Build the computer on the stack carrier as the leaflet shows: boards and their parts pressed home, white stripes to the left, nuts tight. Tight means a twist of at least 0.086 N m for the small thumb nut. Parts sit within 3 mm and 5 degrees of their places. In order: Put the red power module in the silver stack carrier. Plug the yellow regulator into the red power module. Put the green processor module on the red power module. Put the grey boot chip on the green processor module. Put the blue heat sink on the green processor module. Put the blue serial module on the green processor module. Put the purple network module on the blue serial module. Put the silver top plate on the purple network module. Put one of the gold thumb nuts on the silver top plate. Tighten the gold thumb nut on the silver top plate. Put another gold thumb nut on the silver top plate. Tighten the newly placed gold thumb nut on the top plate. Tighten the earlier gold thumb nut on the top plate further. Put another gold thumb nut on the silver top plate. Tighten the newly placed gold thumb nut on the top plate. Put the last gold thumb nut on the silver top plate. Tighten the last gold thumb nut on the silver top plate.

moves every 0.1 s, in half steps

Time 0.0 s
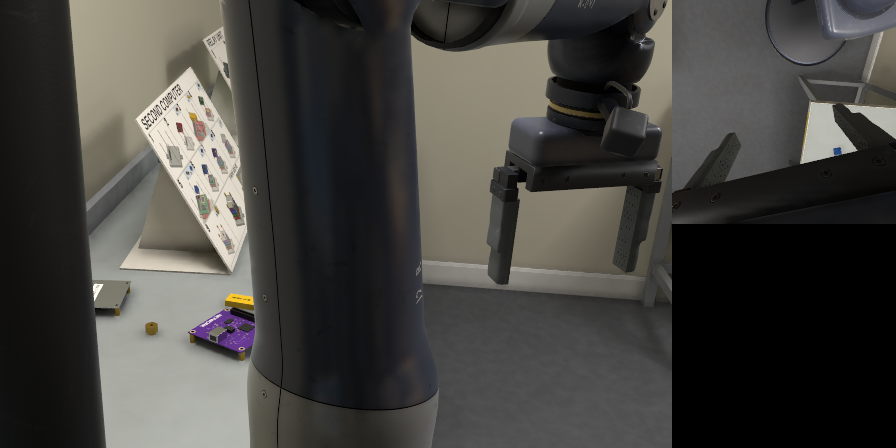C522 R548571402500600500404500472110e496499337

hold
B500498502
B499493508
B497486517
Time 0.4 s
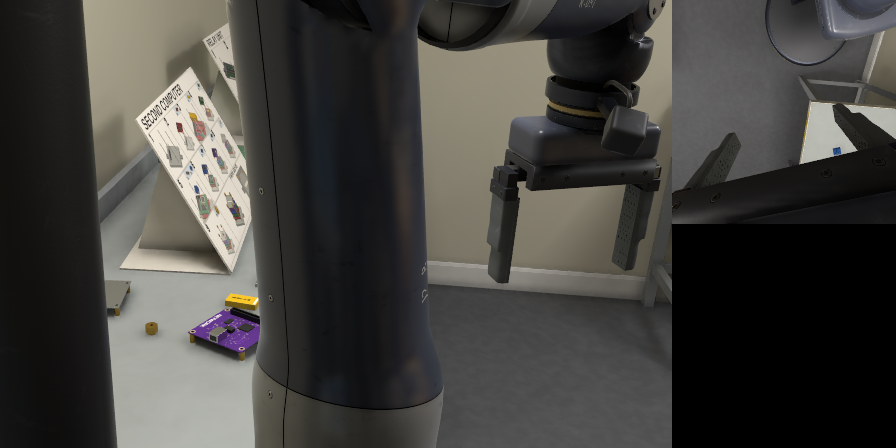C522 R548571403500600500404500470110e497499337

B496479526
B495473533
B495466541
B494461547
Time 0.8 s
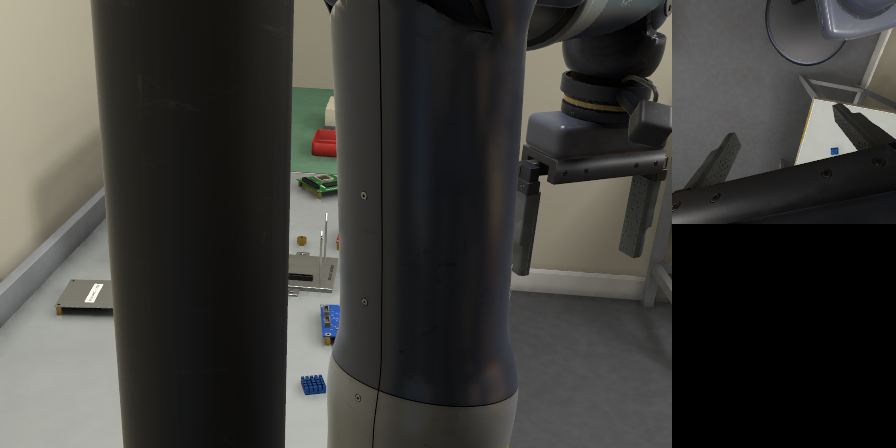C522 R553571409500600500408500460110e508499338

B494455554
B493450560
B492445566
B492442571
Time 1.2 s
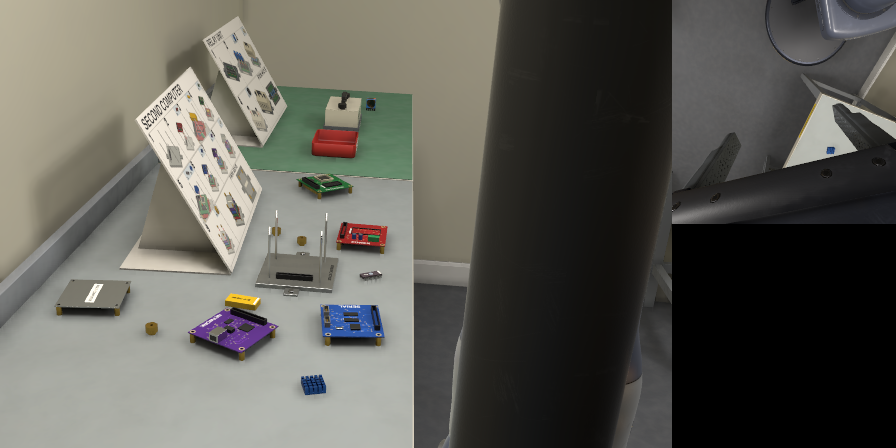C522 R560571420500600500418500443110e528499342

B493439574
B493436578
B492434581
B492433581
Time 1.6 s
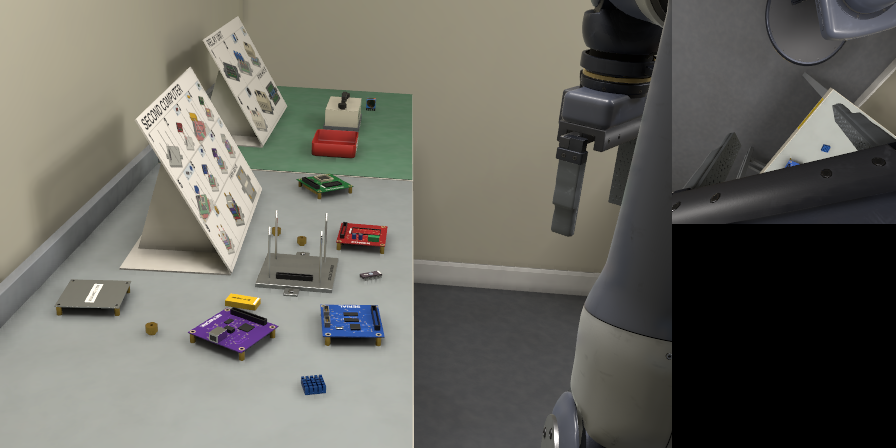C522 R565571437500600500434500425110e552499353

B492432581
B492433581
B492435579
B492437577
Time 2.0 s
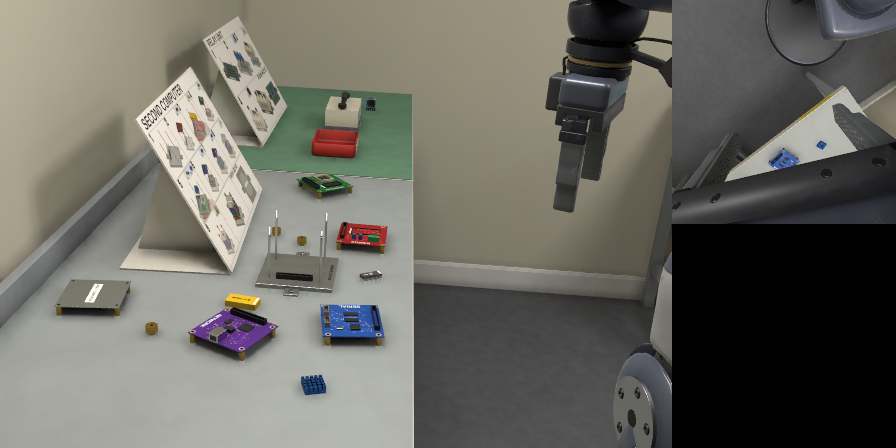C522 R566571454500600500454500411110e574499370

B492440573
B492442571
B493447564
B494450561
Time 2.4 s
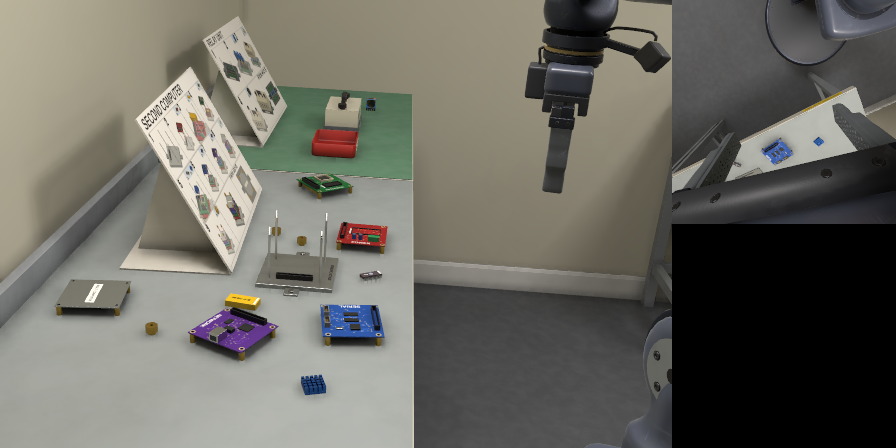C522 R563571469500600500474500404110e589499388

B494456554
B494462546
B494467540
B496473533
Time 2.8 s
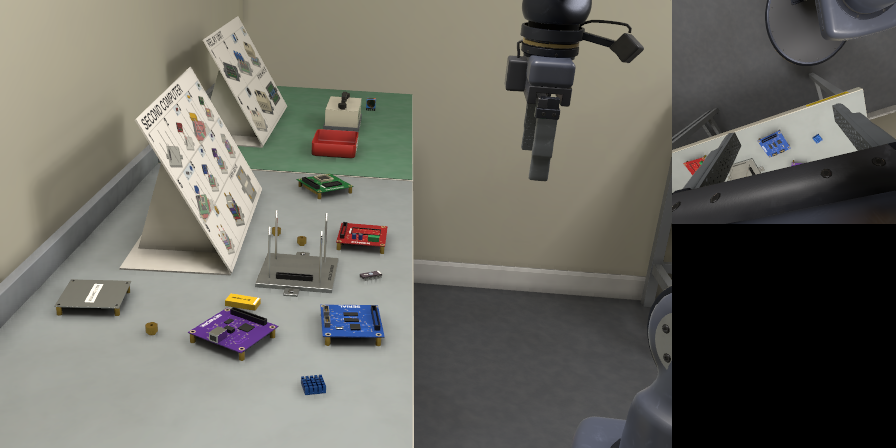C522 R560571478500600500487500401110e597499403

B497480525
B498487515
B498494507
hold
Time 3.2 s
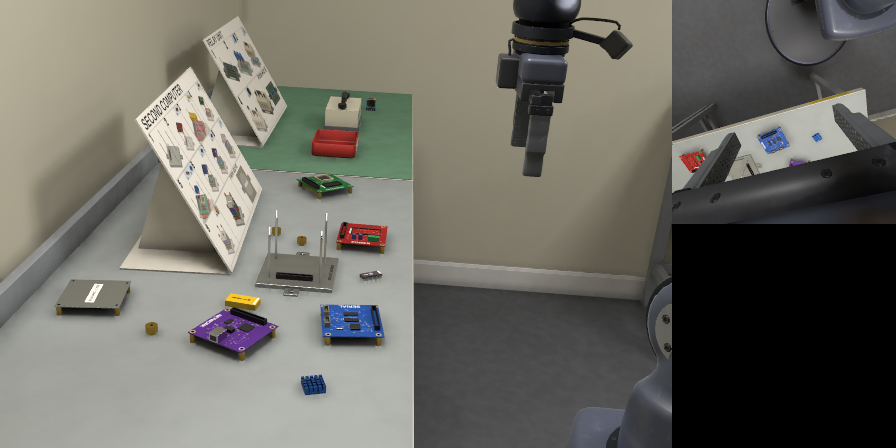C522 R558571481500600500491500400110e599499409

hold
hold
hold
hold
B500498500
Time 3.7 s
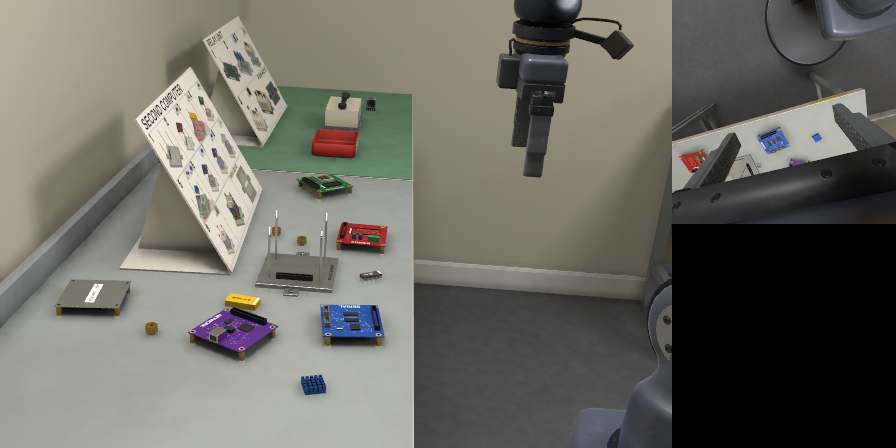C522 R558571481500600500491500400110e599499408

B502493500
B504485500
B505478500
B506471501
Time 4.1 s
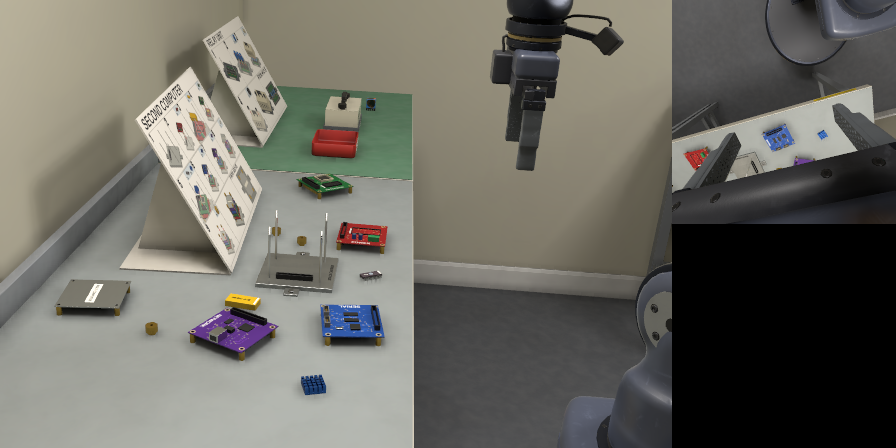C522 R557571488500600500491500400110e598499414

B507466501
B509460500
B510454500
B511449501
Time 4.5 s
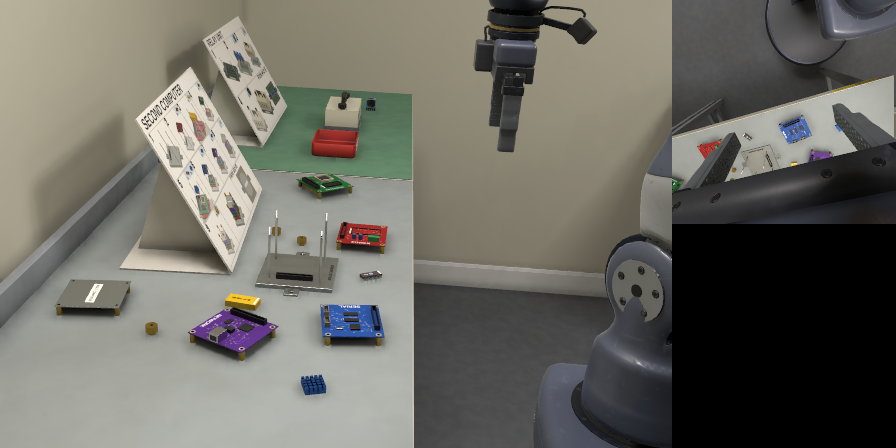C522 R555571507500600500491500400110e596499432

B512446501
B513442501
B514437501
B515434500
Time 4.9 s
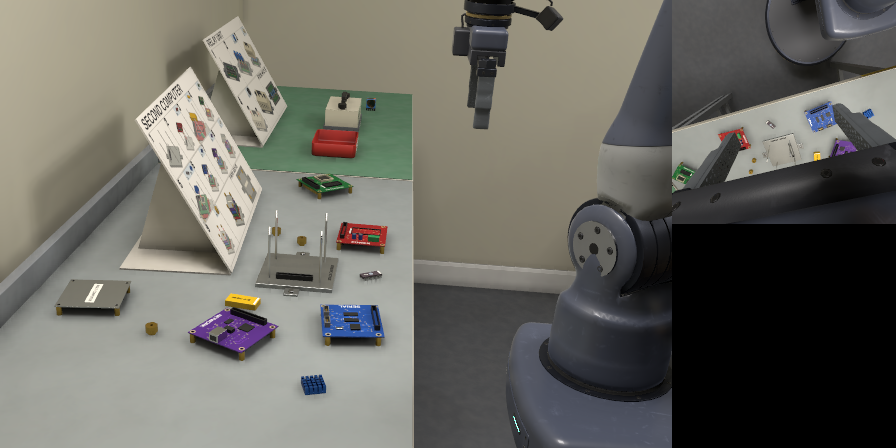C522 R551571534500600500492500400110e593499458

B515432500
B515433501
B515432501
B515432501
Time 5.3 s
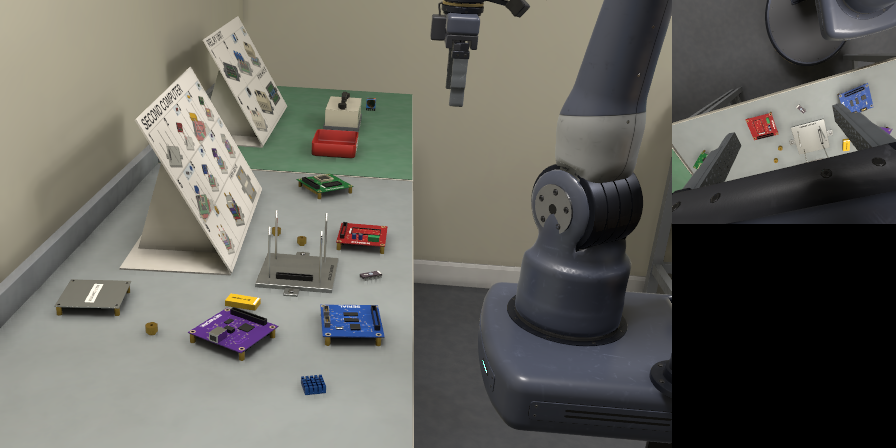C522 R547571564500600500492500400110e589499489

B516431501
B516432501
B515435501
B513439501
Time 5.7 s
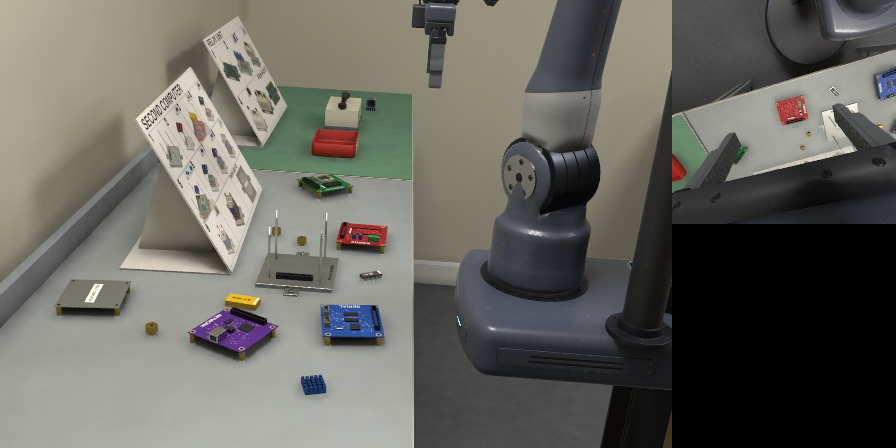C522 R543571595500600500492500400110e585499519

B512442500
B512445500
B511449501
B510455501
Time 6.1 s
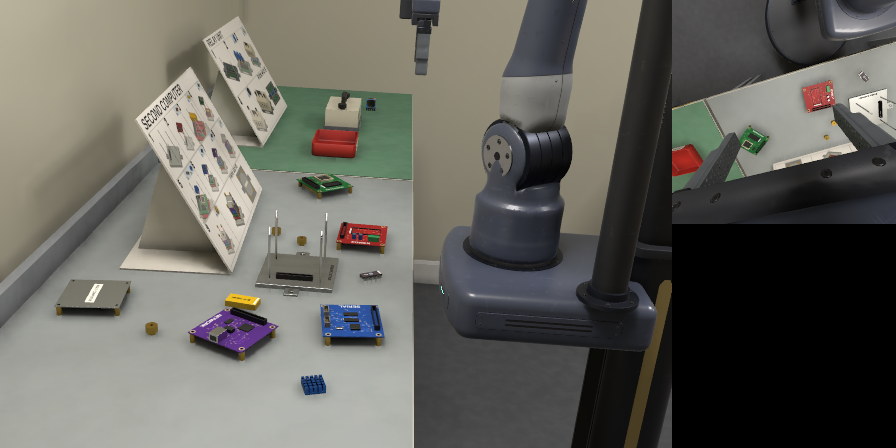C522 R539571619500600500492500400110e581499544

B509461500
B508466500
B506473501
B504480501
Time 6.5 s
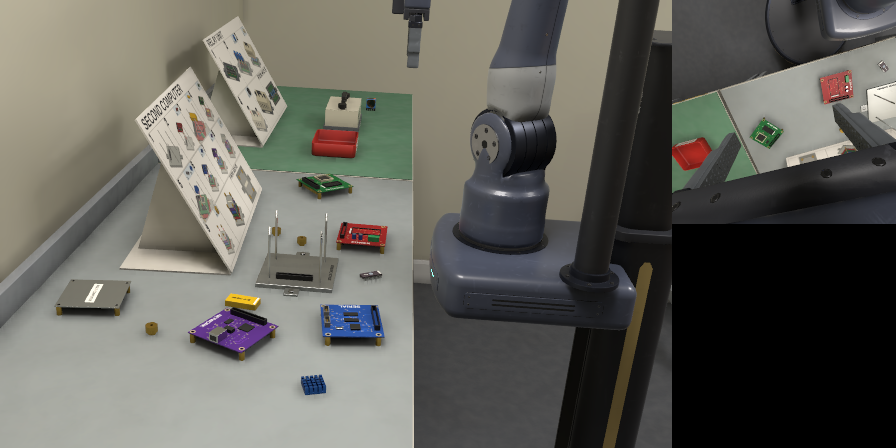C522 R537571633500600500492500400110e579499560

B503487500
B502493500
hold
hold
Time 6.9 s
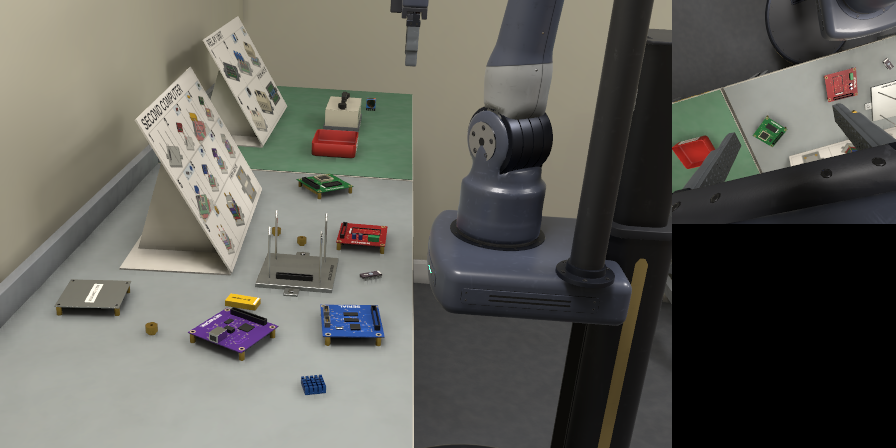C522 R537571635500600500492500400110e579499564

hold
hold
R500502500
R497512493
R492526483
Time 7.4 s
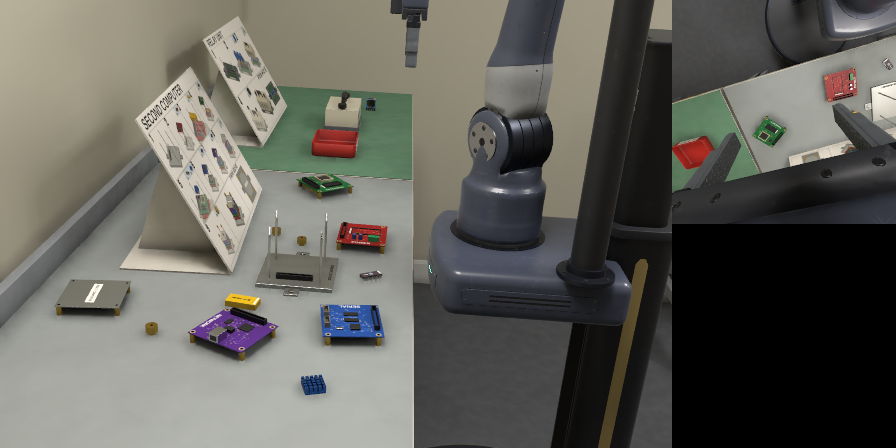C522 R537572634500600500492500400110e579499563

R483550470
R477572455500502500500
R472586446
R471590441
